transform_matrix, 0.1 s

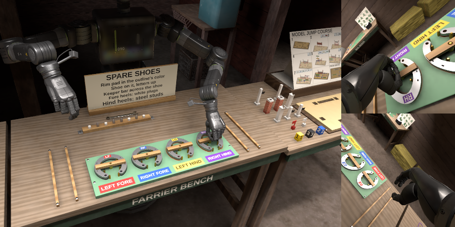R 522 -359 303, 0 0 -100, 94 35 0, 26, tips 15 26 124, 24 67 125, 6 67 126, -9 40 66, -21 39 59. L 564 245 39, 1 -1 -100, -100 0 -1, 0, tips 18 -40 105, 19 -52 107, 7 -43 74, -10 -40 66, -21 -39 60. Base. Camera 1396 -404 920, -72 37 -59, 40 91 7
right matrix: -0.346 0.938 0.001 0.522 0.938 0.346 -0.002 -0.359 -0.002 0.000 -1.000 0.303; gripper: 0.026; thumb: 0.015 0.026 0.124; index: 0.024 0.067 0.125; middle: 0.006 0.067 0.126; ring: -0.009 0.040 0.066; little: -0.021 0.039 0.059
left matrix: 0.000 -1.000 0.015 0.564 -1.000 0.000 -0.009 0.245 0.009 -0.015 -1.000 0.039; gripper: 0.000; thumb: 0.018 -0.040 0.105; index: 0.019 -0.052 0.107; middle: 0.007 -0.043 0.074; ring: -0.010 -0.040 0.066; little: -0.021 -0.039 0.060
base: 0.000 0.000 0.000

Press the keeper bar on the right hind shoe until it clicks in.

right matrix: -0.346 0.938 0.000 0.524 0.938 0.346 -0.002 -0.359 -0.002 -0.001 -1.000 0.303
left matrix: -0.002 -1.000 0.003 0.562 -1.000 0.002 -0.002 0.246 0.002 -0.003 -1.000 0.035; thumb: 0.017 -0.041 0.106; index: 0.019 -0.051 0.107; ring: -0.010 -0.041 0.065; little: -0.021 -0.039 0.059
